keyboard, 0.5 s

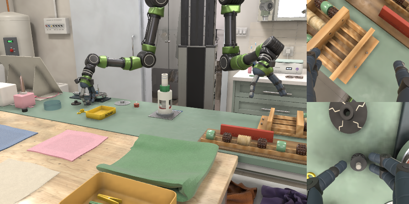R -387 443 1535, 0 100 -1, 38 1 92, 39, tips 0 -29 145, 12 27 146, -12 27 147. L 498 322 1183, 7 87 -49, -99 0 -14, 126, tips 0 75 145, 12 -74 147, -12 -74 147. Base. Camera 465, -1 28 96, 100 2 0

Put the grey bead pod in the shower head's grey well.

R> x9 thumb 0 3 0 index 0 -5 0 middle 0 -5 0
